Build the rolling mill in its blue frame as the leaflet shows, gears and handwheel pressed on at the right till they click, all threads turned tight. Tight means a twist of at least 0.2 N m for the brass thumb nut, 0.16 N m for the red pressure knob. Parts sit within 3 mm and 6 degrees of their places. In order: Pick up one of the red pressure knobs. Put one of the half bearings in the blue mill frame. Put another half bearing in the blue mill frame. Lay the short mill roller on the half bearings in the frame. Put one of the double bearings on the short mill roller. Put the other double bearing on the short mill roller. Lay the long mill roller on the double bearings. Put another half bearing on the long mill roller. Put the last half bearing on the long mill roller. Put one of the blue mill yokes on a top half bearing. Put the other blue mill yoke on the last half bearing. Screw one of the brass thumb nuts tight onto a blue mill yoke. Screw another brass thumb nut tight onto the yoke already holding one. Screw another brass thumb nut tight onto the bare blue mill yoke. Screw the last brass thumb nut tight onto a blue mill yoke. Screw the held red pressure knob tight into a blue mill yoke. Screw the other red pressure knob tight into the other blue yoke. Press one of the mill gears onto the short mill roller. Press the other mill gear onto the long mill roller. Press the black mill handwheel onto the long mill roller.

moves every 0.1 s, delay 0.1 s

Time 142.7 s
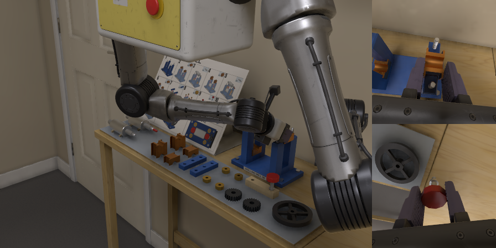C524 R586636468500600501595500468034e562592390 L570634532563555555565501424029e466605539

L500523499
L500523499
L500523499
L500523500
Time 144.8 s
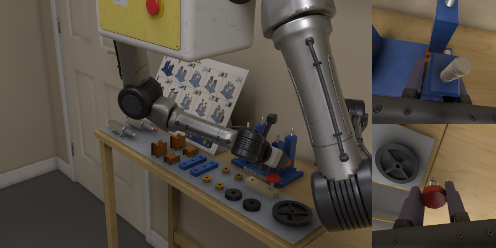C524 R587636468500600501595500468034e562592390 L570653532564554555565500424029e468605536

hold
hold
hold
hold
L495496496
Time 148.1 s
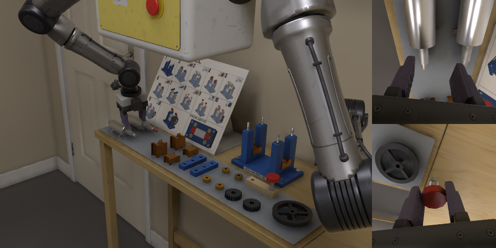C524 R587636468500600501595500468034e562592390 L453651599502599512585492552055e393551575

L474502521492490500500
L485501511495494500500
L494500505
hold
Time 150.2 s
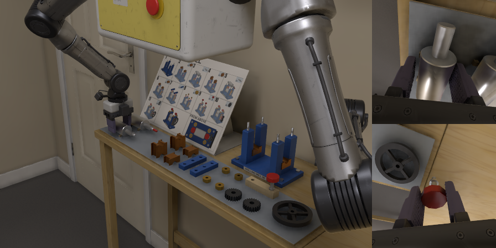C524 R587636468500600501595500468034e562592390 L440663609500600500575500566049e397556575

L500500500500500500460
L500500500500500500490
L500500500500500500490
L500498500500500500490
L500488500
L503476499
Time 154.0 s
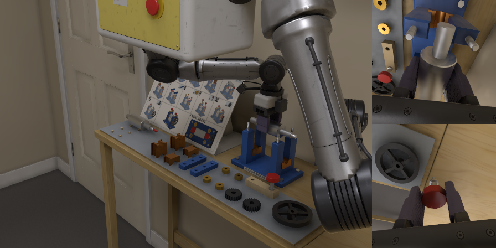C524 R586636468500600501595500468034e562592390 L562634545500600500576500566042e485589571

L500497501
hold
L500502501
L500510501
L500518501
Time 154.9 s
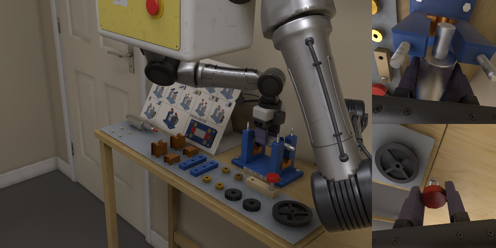C524 R586636468500600500595500468034e562592390 L562645546499600500575500566042e484591568

L500512500
L501508501
L501506501
L501506501
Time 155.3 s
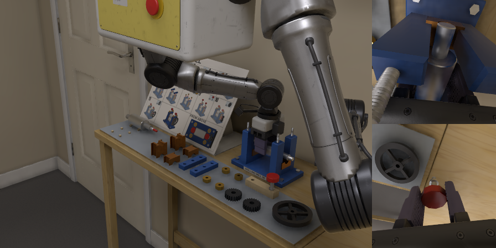C524 R586636468500600501595500468034e562592390 L562653546500600500575500566042e484592566

L500506500
L500503500
L501499500
hold
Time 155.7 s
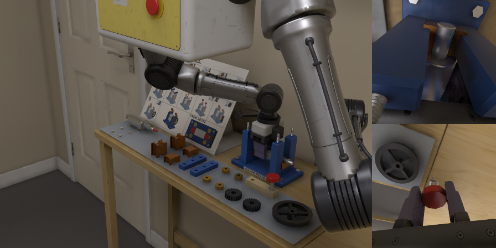C524 R586636468500600501595500468034e562592390 L562655546500600500575500566042e484593565

hold
L500497500
hold
hold
hold
L501500500500500500511
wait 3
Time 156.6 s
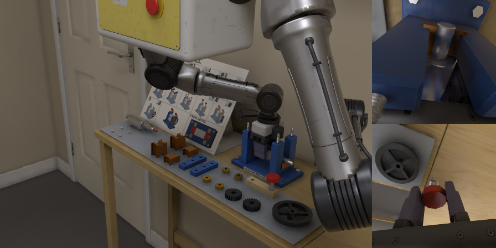C524 R586636468500600501595500468034e562591390 L562655546500600500575500566042e484593565

hold
hold
L499496500
L499486500
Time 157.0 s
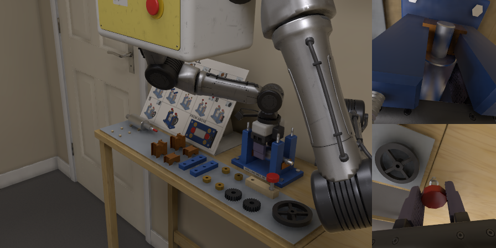C524 R586637468500600501595500468034e562592390 L562655546500600500575500566053e484593565

L500473500
L500459500
L499450501
L494447502500497500500
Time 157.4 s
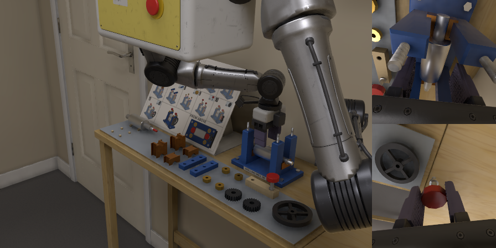C524 R587636468500600501595500468034e562592390 L562642546501600500575499566053e484591568

L484455504500492500488
L467475508500483501500
L453496511499475501500
L447511512499472501500
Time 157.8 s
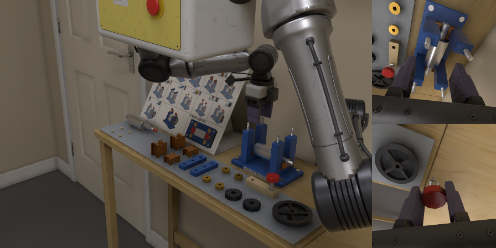C524 R587636468500600501595500468034e562592390 L550627549501600500558500581044e472591573

L447517512500472501500
L449519512500472500500
L449519511500472500500
L448519512500472501500
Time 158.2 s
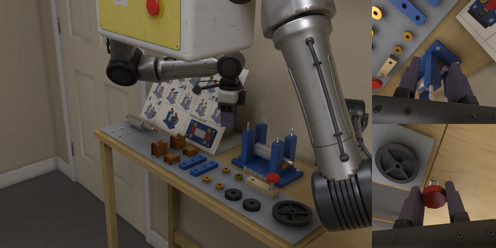C524 R587636468500600501595501468034e562592390 L530633553501600500525500597041e454592572

L448518512500472501500
L449518512500472500500
L449518512500473500500
L449518512501473500500
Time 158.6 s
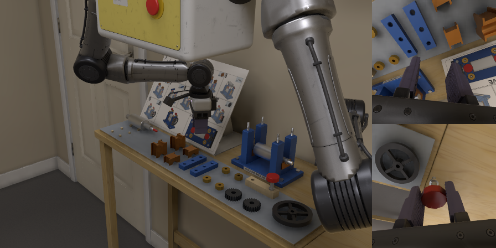C524 R586636468500600501595501468034e562592390 L506642559500600500479500598041e425587567

L449518512501473500500
L449518511500473500500
L454516511500475500500
L465512509500481500500
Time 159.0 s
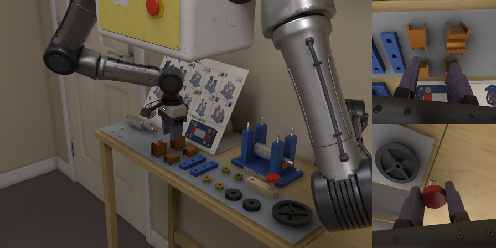C524 R586636468500600501595501468034e562592390 L485649564500600500443500582041e407578562

L479508506500488500500
L491504502
L497501500
hold
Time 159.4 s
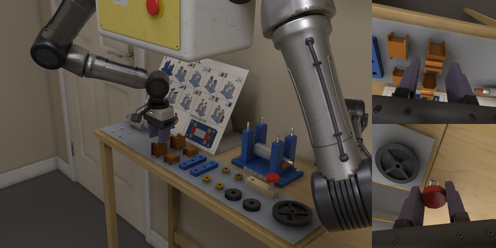C524 R586636468500600501595500468034e562592390 L479651565500600500435500576041e403576560

hold
L500506500500499500500
L500513500
L500515500
L500512500
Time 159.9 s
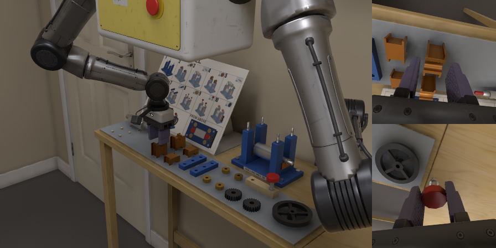C524 R586636468500600501595500468034e562592390 L479654565500600500434500575041e403577560

L500506500
hold
L500500500
hold
L500500499500500501460
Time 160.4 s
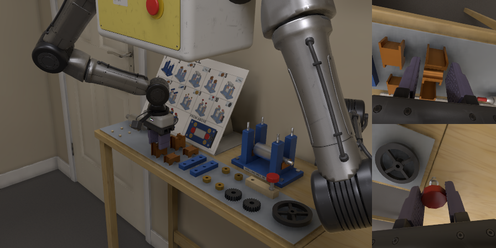C524 R587636468500600501595500468034e562592390 L479657565500600500434500575041e404578559

hold
L500500500500500500500
hold
hold
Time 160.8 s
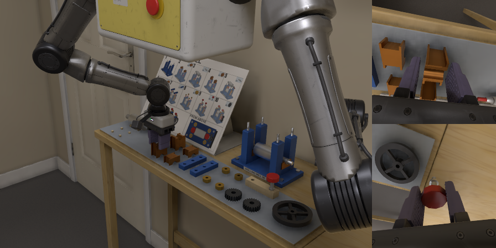C524 R587636468500600501595500468034e562592390 L479657565500600500434500575037e404578559

hold
L500498500
L500488500
L503475500
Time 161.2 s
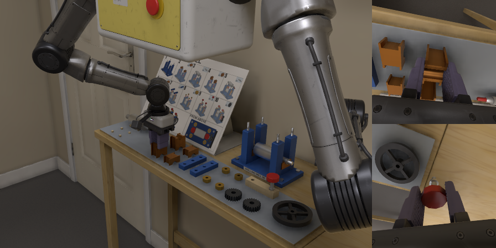C524 R587636468500600501595500468034e562592390 L479657565500600500434500575029e404577559

L517466499
L534464496
L546466494
L550469493
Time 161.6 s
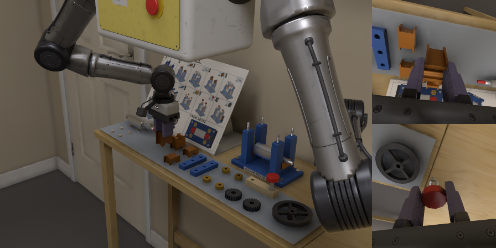C524 R586636468500600501595500468034e562592390 L488643564500600500434500575029e410581562

L550471493
L551472494
L551472494
L551472494
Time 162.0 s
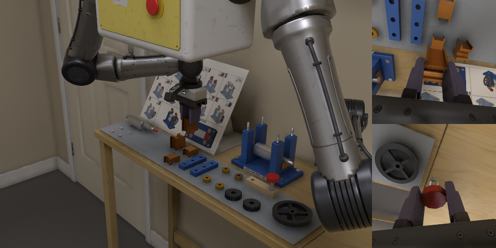C524 R586636468500600500595500468034e562592390 L506632561499600500434500575029e425590562

L550471493
L550471493e558504515
L550471493e558492528
L550472495e558484533
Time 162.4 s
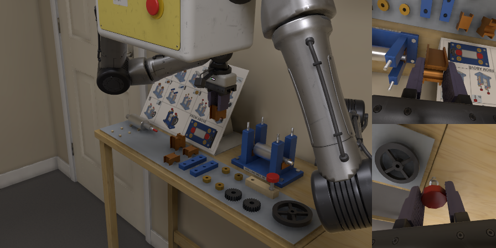C524 R587636468500600500595500468034e562591390 L530619558499600500434499575029e456594568

L551475494e558480530
L549483494e554477526
L536508495e534481520
L519534498e511492507
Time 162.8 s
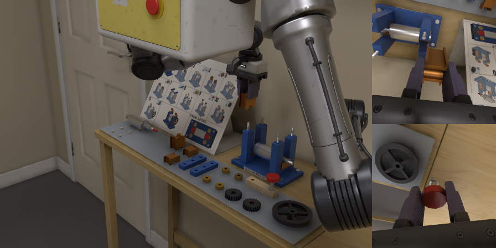C524 R587636468500600500595500468034e562591390 L549611556499600500434499575029e474588577

L506540499e498502497
L501530499500500499500e495505494
L500516500
hold
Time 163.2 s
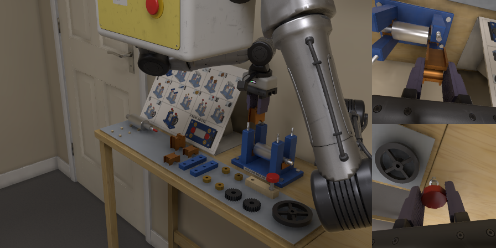C524 R587636468500600501595500468034e562591390 L555625555500600500434500575029e476587578

hold
hold
L500505500
L500510500
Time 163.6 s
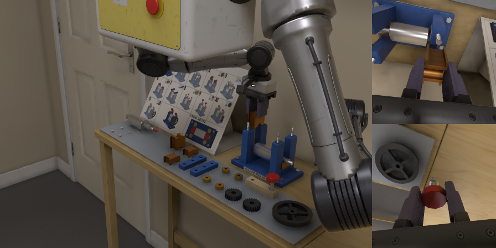C524 R587636468500600501595500468034e562591390 L554626555500600500434500575029e476587578

L500513500
L500514500
L500517500
L500518500
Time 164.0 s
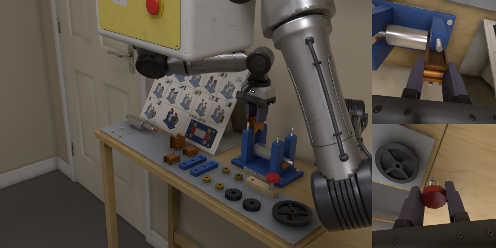C524 R586636468500600501595500468034e562591390 L554632555500600500434500575029e475588576

L500518500
L500517500
L500514501
L500512500
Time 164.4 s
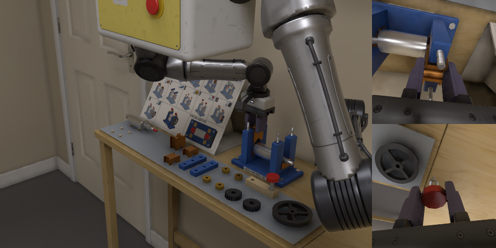C524 R586636468500600501595500468034e562591390 L554639555500600500434500575029e475589574

L500511500
L500509500
L500505500
hold
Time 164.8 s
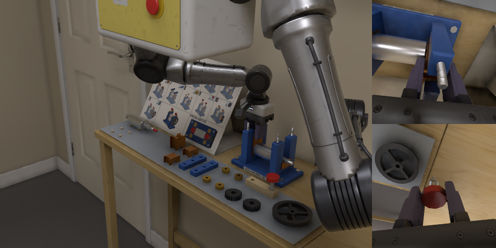C524 R587636468500600501595500468034e562591390 L554644555500600500434500575029e475590573

hold
L500499500
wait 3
L500500500500500500510
L500500500500500500508
hold
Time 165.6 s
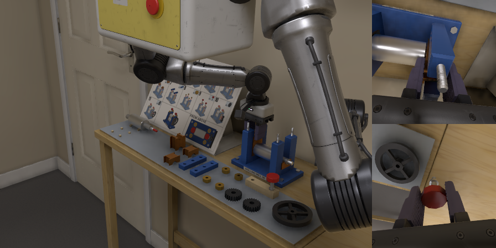C524 R587636468500600501595500468034e562591390 L554644555500600500434500575029e475590573

hold
hold
hold
L500496500
L501486500
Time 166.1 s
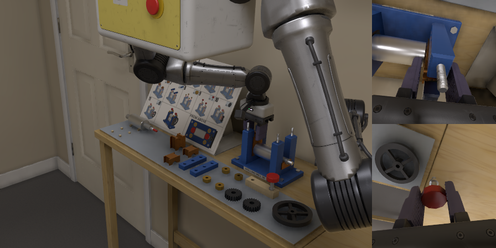C524 R587636468500600501595500468034e562591390 L554644555500600500434500575037e475590573

L501474501
L500460501
L493457503500500501504
L479467509
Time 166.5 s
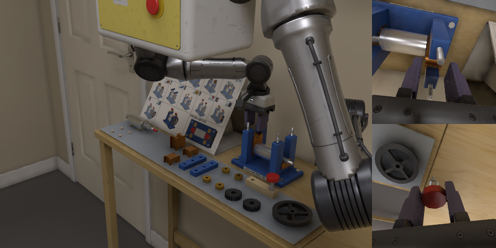C524 R587636468500600501595500468034e562591390 L554631555500600500434500575037e474588576

L465486514
L456506517
L454519517
L455524517
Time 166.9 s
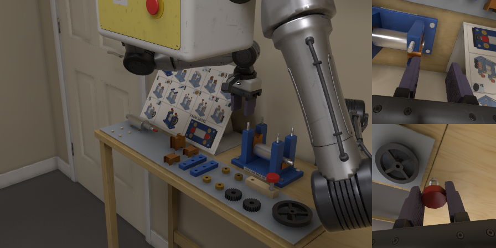C524 R586636468500600501595501468034e562591390 L541626560500600501434499575041e463586581

L455524517e453487509
L455524518
L455524518
L455524517
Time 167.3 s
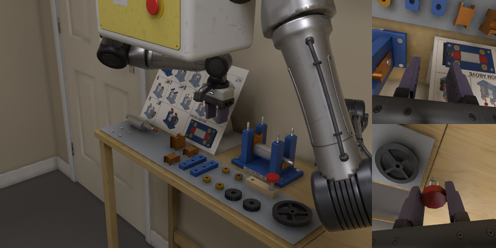C524 R587636468500600501595501468034e562591390 L522636567499600501434499575041e443581584

L455523517
L456523518
L460521516
L469516512
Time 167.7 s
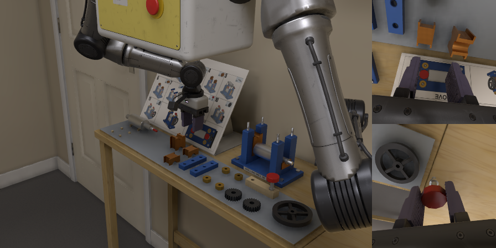C524 R586636468500600501595501468034e562591390 L503647575499600500434499575041e427574585

L481509507
L492504503
hold
L500500500
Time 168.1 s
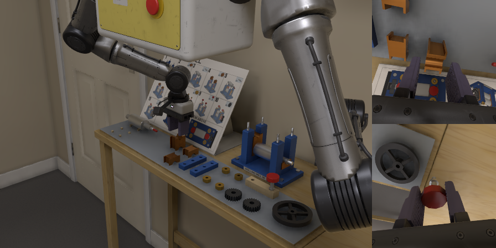C524 R586636468500600501595500468034e562591390 L494651578499600500434499575041e421570585

hold
L500502500
L500508500499500499500
L499513500
L499514500
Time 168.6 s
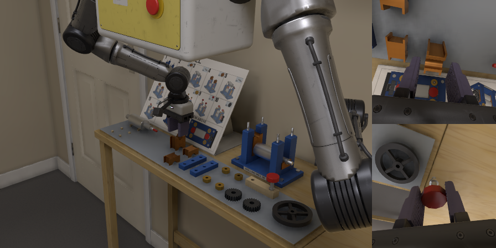C524 R587636468500600501595500468034e562591390 L494654578500600500434500575041e421571584

L500511499
L501506500
L500502500
hold
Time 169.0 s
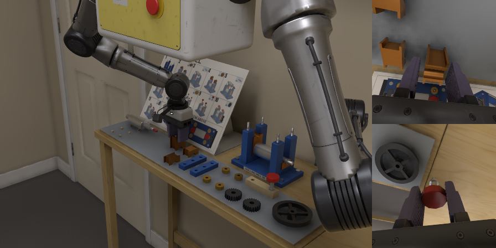C524 R587636468500600501595500468034e562591390 L494657578500600500434501575041e422572583

hold
L500500500500500500460
hold
hold
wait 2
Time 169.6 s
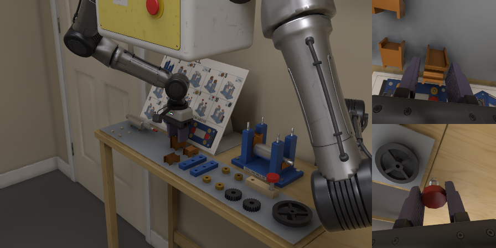C524 R587636468500600501595500468034e562591390 L494657578500600500434501575039e422572583

hold
hold
hold
L500495500
L500484500
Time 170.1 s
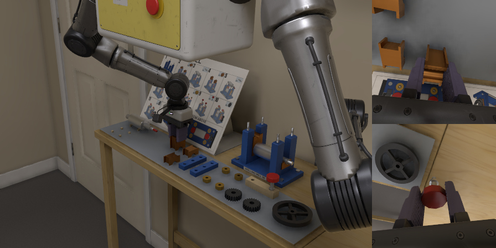C524 R586636468500600501595500468034e562591390 L494657578500600500434500575029e422572583

L501470500
L503455500
L508449496
L520454490
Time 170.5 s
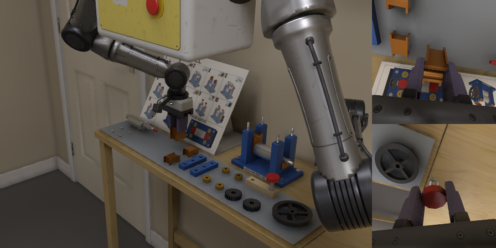C524 R586636468500600501595500468034e562591390 L494643578500600500434500575029e419566588

L532463482e523510505
L542473476e535522500
L546480474e542528495
L547482474e547529492
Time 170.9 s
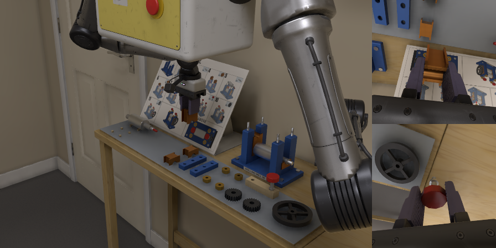C524 R586636468500600501595500468034e562591390 L508629570500600500434500575029e432573588

L547482474e550526492
L547483474
L547482474
L546482474
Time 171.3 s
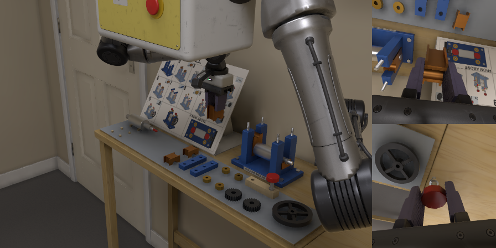C524 R586636468500600500595500468034e562591390 L528622559500600500434500575029e454583584

L546482474
L547482473e558500494
L547482473e561486504
L547482475e561477508
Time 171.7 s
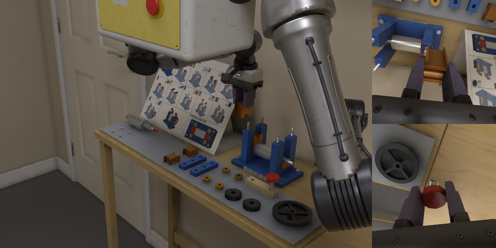C524 R586636468500600500595500468034e562591390 L545615549500600499434500575029e472586580

L546484475e560473506
L546489474e554479495
L540502477e541492484
L526526484e519504482
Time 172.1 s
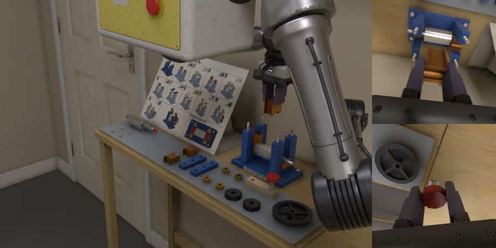C524 R587636468500600501595500468034e562591390 L568609537500600500434500575029e501576579

L511541493
L502537499
L500524501500501499500
L499511501
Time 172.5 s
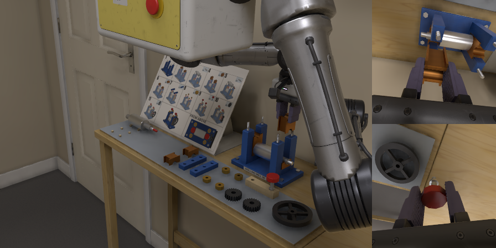C524 R586636468500600501595500468034e562591390 L573623534500600500434500575029e501579574

L499503501
hold
hold
L500505500
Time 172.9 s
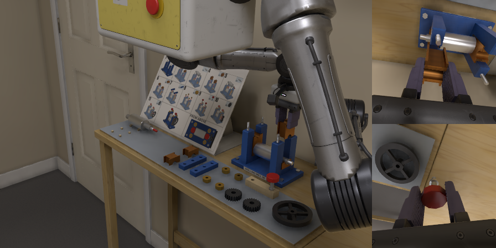C524 R587636468500600501595500468034e562591390 L572625534501600500435501576029e501580574

L500510500500499500500
L500513500
L500514500
L500517500
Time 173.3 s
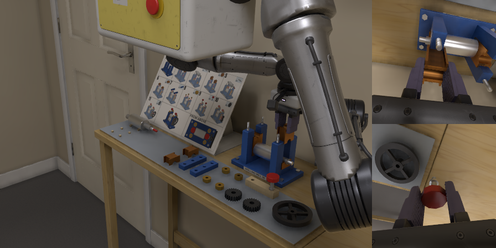C524 R586636468500600501595500468034e562591390 L572630534501600500434501575029e500581573

L500518500
L500518500
L500517500
L500515500
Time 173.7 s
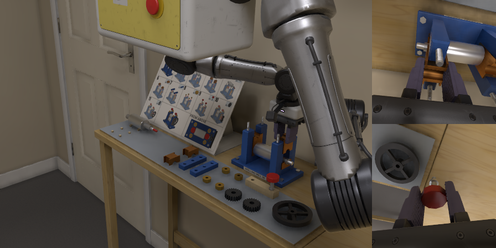C524 R586636468500600501595500468034e562591390 L572638534501600500434501575029e500583571

L500512500
L501510500
L500509500
L500506500
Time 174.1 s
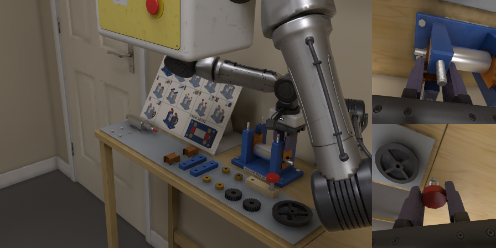C524 R587636468500600501595500468034e562591390 L573644534501600500434501575029e499585568

hold
hold
L500500500500500500510
L500500500500500500508
hold
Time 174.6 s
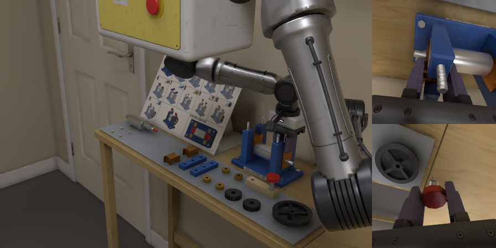C524 R587636468500600501595500468034e562591390 L572644534500600499434501575029e499585568

hold
L500498500
L500488500
L500474500e502492511
